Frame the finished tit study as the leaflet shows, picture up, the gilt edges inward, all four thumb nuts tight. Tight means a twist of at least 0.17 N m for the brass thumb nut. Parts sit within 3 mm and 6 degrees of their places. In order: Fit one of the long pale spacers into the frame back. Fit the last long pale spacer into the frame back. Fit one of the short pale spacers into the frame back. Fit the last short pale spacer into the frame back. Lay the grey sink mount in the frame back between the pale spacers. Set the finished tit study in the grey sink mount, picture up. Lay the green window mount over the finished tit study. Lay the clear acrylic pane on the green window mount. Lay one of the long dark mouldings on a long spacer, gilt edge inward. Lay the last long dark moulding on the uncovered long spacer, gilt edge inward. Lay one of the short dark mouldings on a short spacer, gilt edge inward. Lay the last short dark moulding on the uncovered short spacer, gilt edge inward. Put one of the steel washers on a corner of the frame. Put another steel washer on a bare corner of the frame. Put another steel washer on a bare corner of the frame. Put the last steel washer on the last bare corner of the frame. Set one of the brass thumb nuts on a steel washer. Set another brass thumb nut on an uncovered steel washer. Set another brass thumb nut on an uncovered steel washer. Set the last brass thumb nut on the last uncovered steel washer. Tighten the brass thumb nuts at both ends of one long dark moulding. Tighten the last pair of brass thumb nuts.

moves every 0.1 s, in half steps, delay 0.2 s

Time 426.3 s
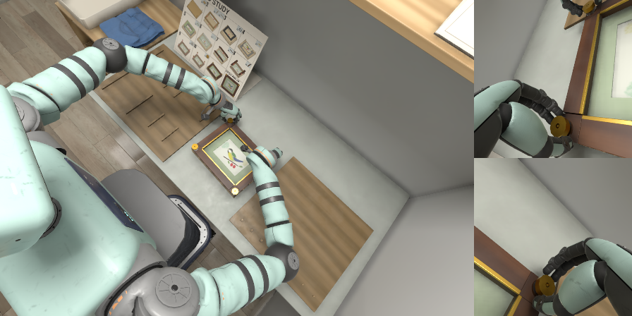C569 R550705322500600499570500571027t512519604i521559605m506559605e543651232 L510705365499600500401499483026t512480604i520441606m505441605e420630369

R499496497501404503500 L499494502503412499500
R499496497502402501500 L500496500503412499500
R503494499502404501500 L500498500502412501500
R502494501501404503500 L498498499502412501500
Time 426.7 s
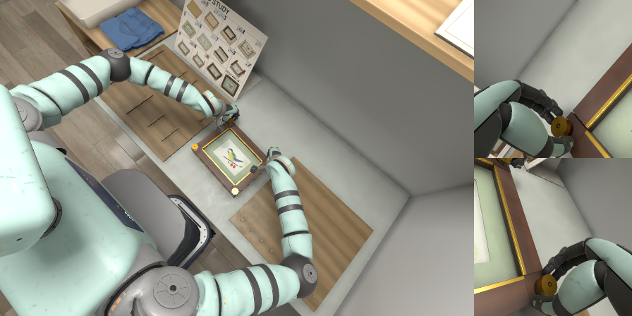C569 R550705322501600498505502600027t513519604i520559605m506559605e549641228 L510704365500600499431500427026t513480604i520441606m505441605e424638365

R499494502502404504500 L497496498502428501500
R496494502502402504500 L496498499502462501500
R494494501502416501500t500505500i500495500m500495500 L496498499501486503500t500496501i500506500m500505500
R492494502502448501500 L496498499501488503500
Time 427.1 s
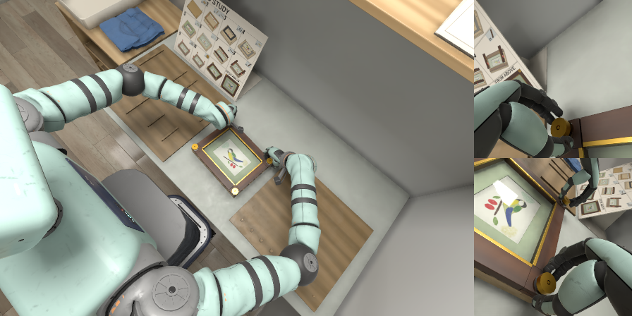C569 R551705322500600500437501578027t513519604i520559605m506559605e547642238 L511704365501600500474500403026t513480604i520441606m505441605e432642358

R494494501500476500500m500497500 L496496499500486500500t500495500i500506500m500505500
Ri499495500m500501500 Lt500499500
R497496498500498500500i499499500m500498500 Lt500493498i499504499m500503499
Rt501508498i499497499m499495498 Lt501487496i499506498m500506497
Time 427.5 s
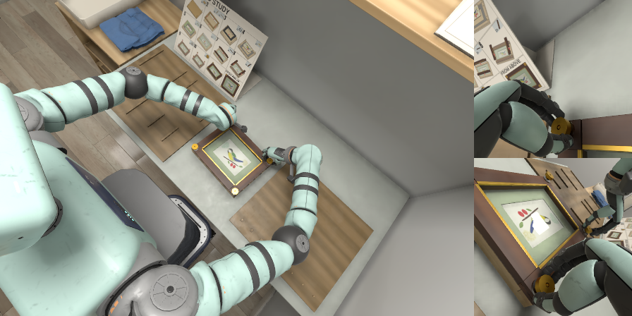C569 R551704322500600500420500560020t513523605i520555605m506556606e544643245 L511704366500600500481500402020t513478605i520446606m505445606e434643356

R498496499t501512496i499495498m499493497 Lt502483494i499509497m500508496
R498496499498518499500t500508498i500497499m500496498 L496496499500518500500m500508496e493490510
R498496499498554499500t500508498i500496499m500495499 L496496499500554500500t501484495i498509497m500509497
R498496499500580500500t500510498i499495499 L496496499500584500500
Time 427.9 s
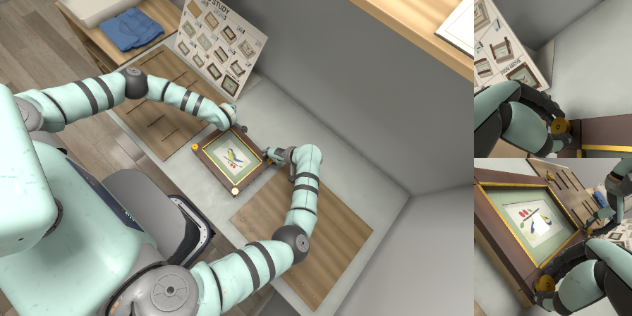C569 R551705322500600500423500564018t513524604i520554605m505555605e545643243 L511704365500600500476500403017t514475604i521447606m505446605e433642357

R499496497500590500500t501511497i499494498m500494498 L496496499500594500500
R499496497500590500500t501513496m500493497 L496496499500594500500e454470537
R498498499500590500500t501514496i498492498m500492497 L497496501498596499500
R497496498502586501500 L496496499498592499500
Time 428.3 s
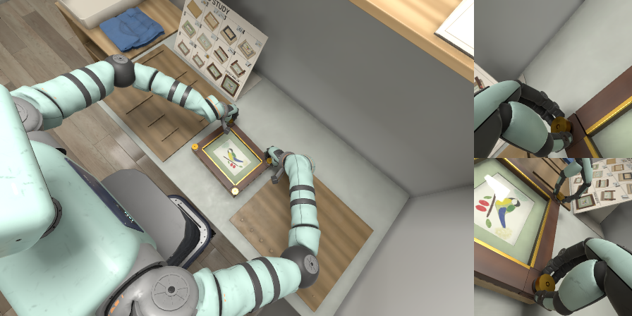C569 R551705322500600498476502597017t513525604i521555605m506555605e549639231 L510704365499600501422500438016t514475604i520446606m506446606e423637366

R497496498503578499500 L496496499498582499500e498458513
R498496499501572498500 L496496499498576499500
R498496499501570498500 L497496501500572500500
R498496499501570498500 L499496502500572500500
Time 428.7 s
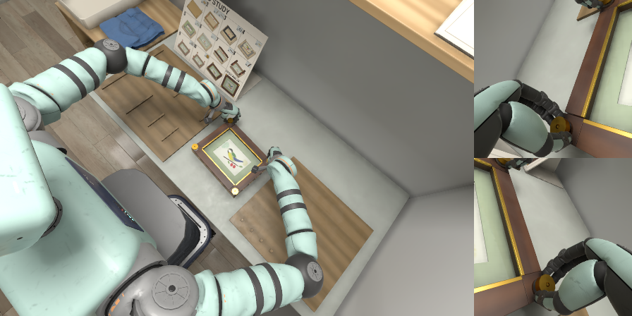C569 R551705322499600499535501594017t513525604i520554605m506555605e549641229 L510705365499600500400499497016t514475604i520446606m506445606e421629369

R498496499501572498500 L497496501498576499500
R498496499500580500500 L497496501498584499500
R500496500500588500500e468536556 L498496499498580499500t498485495i499510497m499509496
R498496499498590499500 L497496498498546499500
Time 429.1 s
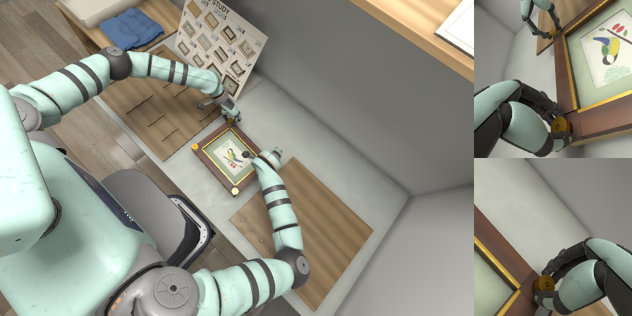C569 R550704322499600500580501560017t513525604i520554605m506555605e544650234 L510704366499600501415499552016t515475604i520446606m506446606e425637364

R498496499498590499500 L497496498498514499500
R498496499499590497500
R497496498499578497500e447520566
R497496498498544499500
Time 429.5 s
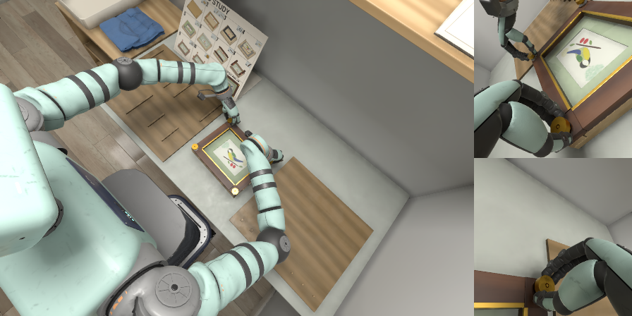C569 R551705322499600501599501489017t513524605i520553605m506554605e534658247 L510705365500600499427501569016t513475604i521447606m505446605e429639361

R498496499498514499500
hold
R498496496
hold
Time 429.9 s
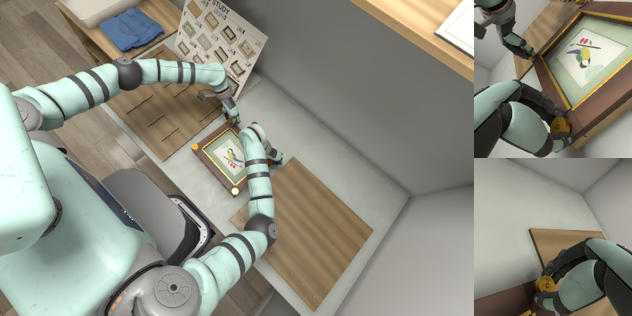C569 R551705322500600500597500477017t512524605i520553605m506554605e530659252 L510705365500600499427500569016t513475604i521447605m505446605e429639361

hold
R498496499500498500500t500510497i500496499m500496499 Lt499490497i499506498m500506497
R497496498500496500500t500502500i500499500m500499500 L498494499503496499500t500498500i500501500m500502500
R497496498500490500500t500499500i500501500m500501500 L498496499502490501500t500501500i500499500m500499500
R498496499500480500500t500498500i499501500m500501500 L498496499500480500500t500501500i500499500m500499500
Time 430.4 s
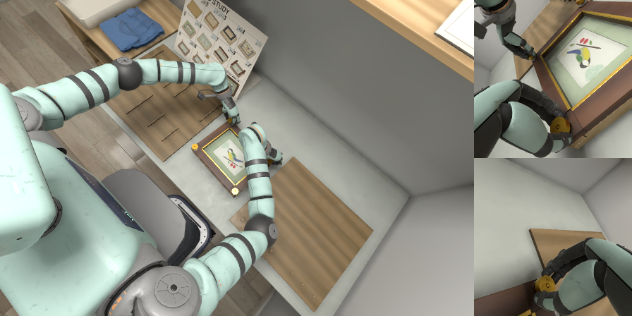C569 R550704322500600500598500479019t513523605i520554606m506555606e530659252 L510704365500600500426500567018t514476605i521446606m505445606e429639361

R498498499502450501500t500498500i499502500m500502500 L497496501502452501500t500501500i500498500m500498500
R499496497502422501500t500498500i500502500m500502500 L498496499502426501500t500502500i500498500m500498500
R498496496500414500500t500496500i500503500m500503500e554464440 L499496497501422498500t500503500i499497500m500497500
R499496497500418500500t500497500 L498496496499426497500
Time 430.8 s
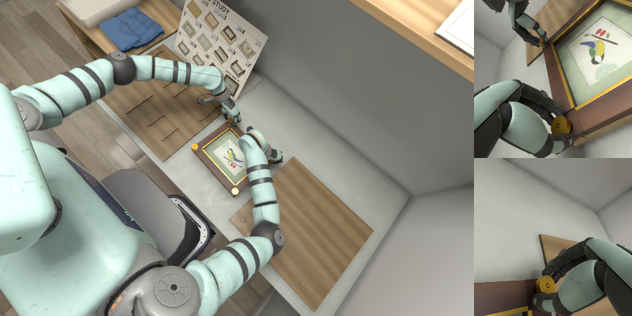C569 R550704322500600500599500514023t513521605i520556606m506557606e537656244 L510704366498600501408498539022t513478605i521443606m505443606e423635366

R499498497502422501500t500499500i500502500 L496498495498428499500i499497500e503462509
R498496499501420503500 L496496495498426499500i500499500e497502501
R498496499501414503500 L499496497500422500500
R498496499502408501500 L500496500501416498500t499500500
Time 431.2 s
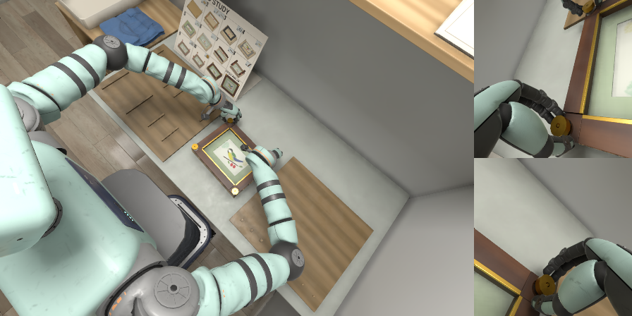C569 R550705322500600499573500568027t513519605i520559606m506559606e545648233 L510705365499600500401499484027t513480604i520440606m505441606e421628369

R499496497501406503500 L500496500501414498500
R499496497501406503500 L498496499501412498500
R503496499502410501500 L498498499502414501500
R504494501502410501500 L497498501502414501500e555520460
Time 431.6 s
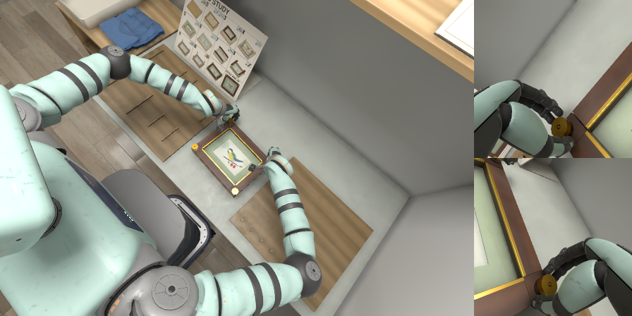C569 R550705322500600498512502599027t513519605i520559606m506559606e550638229 L510704365500600499430499429027t513480604i520441606m505441606e424636365

R499492502502410501500 L497498498502420501500
R496494502501406503500 L497498498503450502500
R494496501501410503500t500505500i500496500m500496500 L497498498501480503500t500497500i500505499m500504499
R494494501502436501500t500507500i500499500m500494500 L496498499499490502500t500495500i500507499m500506499
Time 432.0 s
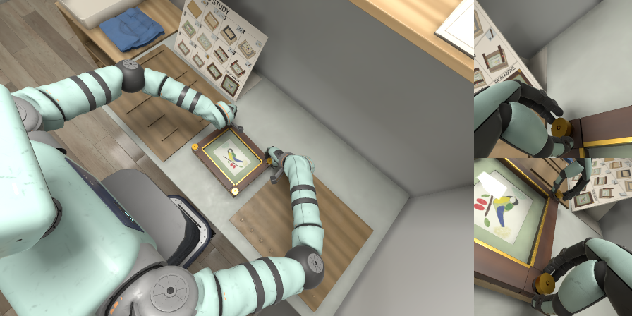C569 R551705322500600499439501580027t513519605i520559606m506559606e548639236 L511704365500600500477500403027t512480604i520441606m505441606e434639358

R494494501500466500500m500494500 L494498501500488500500t500495500i500507500
Rt500501499i500499499m500497499 L496496499502490501500t500501500i500505500m500505500
R497496498500496500500t500507498i500495499m499496498 Lt500497499i499501500m500501500
Rt501514496i499492498m499494497 Lt501490498i499503499m500502499
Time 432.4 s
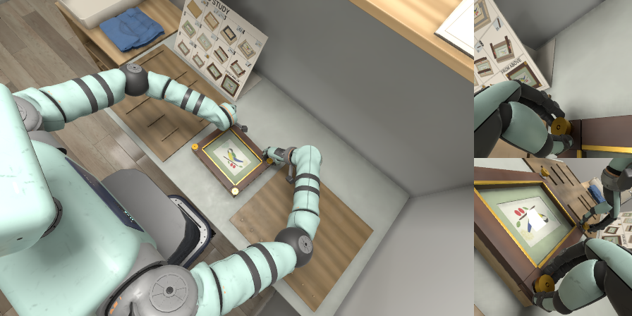C569 R551704322500600500423500563021t513522605i520557605m506555606e546641244 L511704366500600500484500401020t512479605i521447606m505446605e435639357

Rt501518494i499492498m499492496 Lt502484495i498506497m500505497
R497496498498508499500t501517495 L496498499500506500500t502483495i499508497m500507497
R498496499498538499500t500511497i500495499m500495498 L497498501498540499500t501483495i498509497m500508497
R500496500498572499500 L496496502498576499500
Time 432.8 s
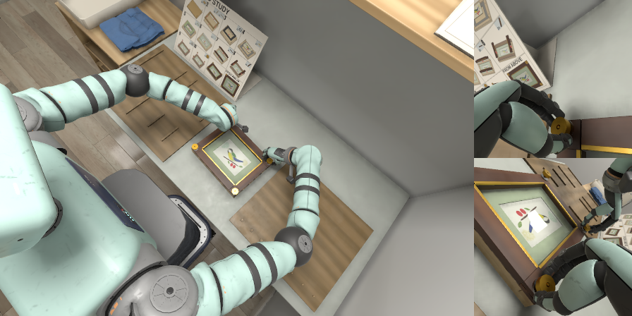C569 R551705322500600500424500565017t513524604i520554605m505554605e546641243 L511704365499600500482500402017t513476604i520446605m505446605e435640357

R500496500498586499500t500511497m500493498 L496498499500592500500e447476544
R500498500501588498500t501513496i499494498m500492497 L497498501500596500500
R498498499503588499500t501515495i498493498 L497498501498594499500
R497496498502584501500t501516495m500492497 L497498501498592499500
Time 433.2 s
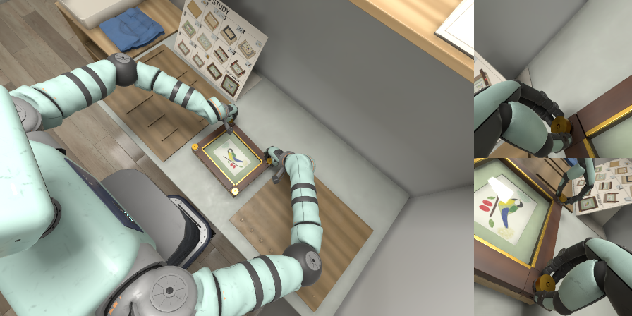C569 R551705322501600498481502598017t513524604i521554605m505554605e550637233 L510705365499600500421499438017t513476604i520446605m505447605e425635365

R498496499502576501500 L496498499498584499500
R498496499503568499500 L497498498498574499500e509456508
R500496500501566498500 L497498501500568500500
R500496500501566498500 L499496502501568498500e502520494
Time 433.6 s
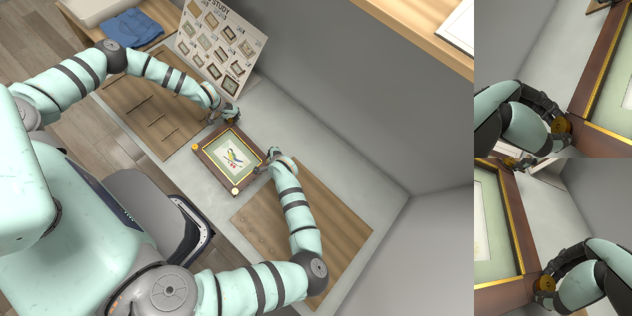C569 R550705322499600499536501593017t513525604i520554605m506554605e551637230 L510705366499600500400499494017t513475604i520446605m505446605e422628369

R501496498501566498500 L497496501500570500500e494564484
R500496500500570500500t500513496i499494498m500493497 L497496501498576499500
R500496500500580500500t500511497i499495499m500494498 L497498501498586499500
R501496498500586500500t500513497e470530557 L497498498498576499500
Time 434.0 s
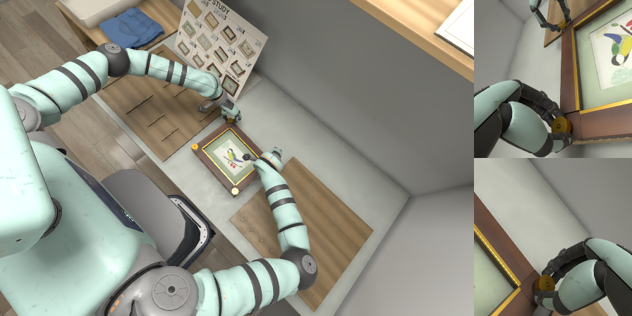C569 R550705322499600500578501563017t513524604i520554605m506554605e547644233 L510704366499600501412499548017t514475604i520445606m506446605e423636366

R499496497498588499500t500515495i499494498m499493497 L498496496498540499500t499486495
R498496499498588499500t501517494
R498496499498590499500t501515495i499496499m499495498 Lt499490497i500508497m500505498
R498496496499572497500t502517495i499495499m500494498 Li500508498
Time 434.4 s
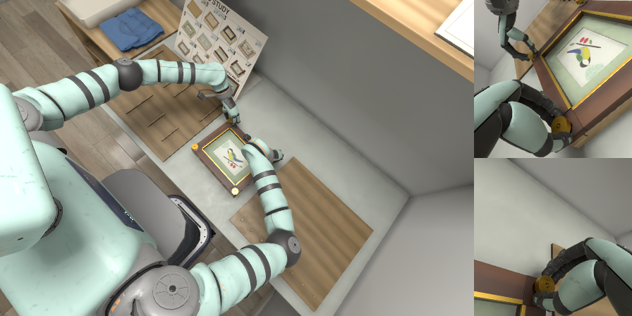C569 R551705322498600501600501509017t512523604i520553605m505554605e539651246 L510704366500600500428500569017t513475604i520445605m505446605e430639361

R498496496499536497500 L497496498t499489497
Rt501514496 Lt500487497i498509498m499506498
Rt501512497i499496499m499494498 Lt500489497i498508498
R499496497t501514496i499495498 Lt500490497m500505498
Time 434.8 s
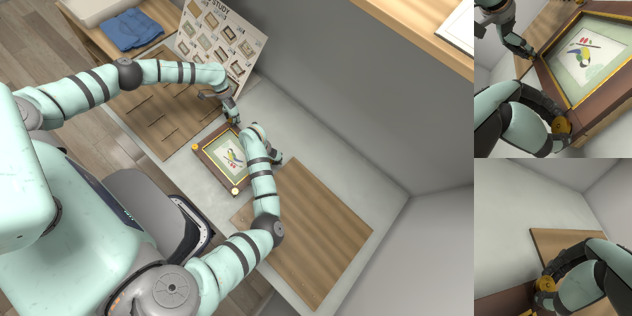C569 R550705322499600501597501476017t512524604i520553605m506554605e533655253 L510704366500600500427500569017t512476604i521446606m505446605e429639361

Rt501508498i500497499m500496499e505492503 Lt500494499i499504499m500503499
R499496497500496500500t500501500i500499500m501500500 L498496496500498500500t500499500i500501500m501500500
R498496496500492500500t500499500i500501500m501501500 L498496496502494501500t500501500i500499500m500499500
R498496496498486499500t500499500i500502500m500502500 L497496498502488501500t500501500i500498500m500498500
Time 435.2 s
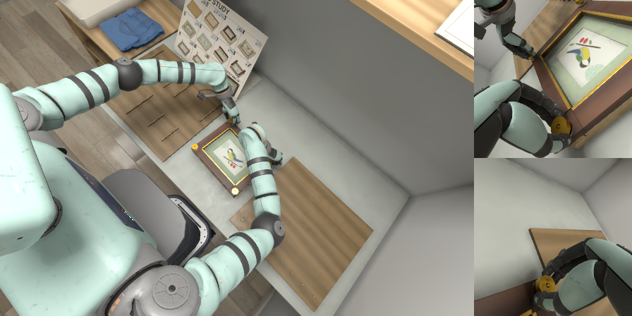C569 R551705322500600500597500477019t512523605i520554605m506554606e534654253 L510704366500600500427500568018t512477605i520445606m505446605e429639361

R498498499500468500500t500499500i500503500m500502500 L498496499500468500500t500502500i500498500m500498500
R498496499500436500500t500498500i500503500m500503500 L498498499500438500500t500502500i500497500m500497500
R498496496500414500500t500497499i500503500m500503499 L498498499500422500500t500503500i500497500e465462532
R498496496502414501500m500502500 L498494496501422498500t500502500
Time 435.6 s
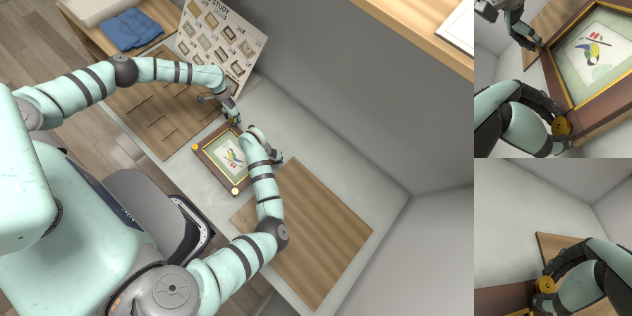C569 R551705322500600500600500504023t513521605i520557605m506557606e538652247 L510705366499600501412499547023t512479605i521443606m505443605e423637365

R499496497501418503500t500499500m500502500 L496496495500428500500
R501496498501416503500e532460454 L497498493498428499500t501500500e498490503
R500498500502414501500t500501500 L499498494498424499500
R497496501502410501500t500501500 L500496500501418498500t501500500
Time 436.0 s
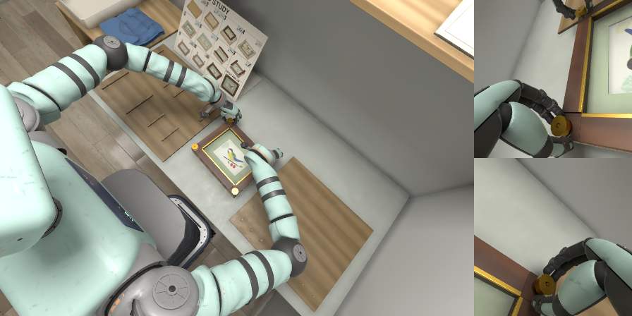C569 R551705322500600499573501569028t513519604i520559605m506560606e546645235 L510705365498600500401498485027t512480605i521441606m505441605e421628369

R497496498501406503500m499500500 L499494502501412498500
R497496498501406503500 L499496502501412498500
R499496497502414501500e516442515 L500498500503420499500
R503494499502420501500 L498498499502426501500
